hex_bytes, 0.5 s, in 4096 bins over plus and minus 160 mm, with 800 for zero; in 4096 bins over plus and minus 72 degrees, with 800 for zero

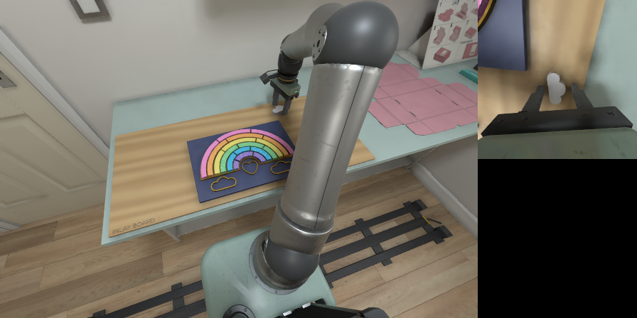R 163 504 602, 0 100 0, -48 0 88, 56. Base. Head -17 55. Camera 1333, 0 82 57, 100 0 0

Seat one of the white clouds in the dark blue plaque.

7FF800805800800800CAC800800800800800
